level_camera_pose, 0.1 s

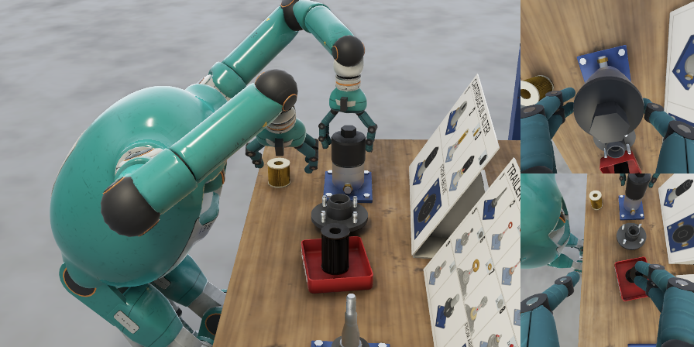R 18 612 1224, 5 83 55, 100 0 -9, 79, tips 0 -49 146, 12 47 147, -12 47 147. L 180 745 1577, 0 100 -1, 93 0 -38, 90, tips 0 54 145, 12 -53 147, -12 -53 147. Base. Camera 870, -2 46 89, 100 5 0
R504653556505583555600500491079t500500500i500500500m500500500 L545686644500600499593500462090t500500500i500500500m500500500 B500500500

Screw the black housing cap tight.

Rm500501500 L545686644501600499599500511090t500501500i500499500m500499500
